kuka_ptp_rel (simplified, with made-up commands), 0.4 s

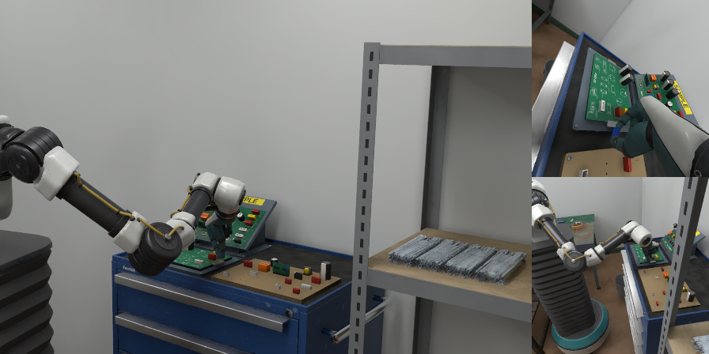R joints 19 45 95 66 -77 -44, 505 -416 47, 15 -10 -98, 69 72 3, 6, tips 15 31 125, 16 60 126, 6 44 65, -10 41 58, -22 41 53. Torso joints 452. Base. Camera -1174 -1110 590, 93 31 -18, 32 -95 3

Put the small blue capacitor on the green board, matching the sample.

PTP_REL {A1 -1.24, A2 -14.00, A3 9.31, A4 -28.98, A5 -3.90, A6 25.16}
GRIP(0.0)
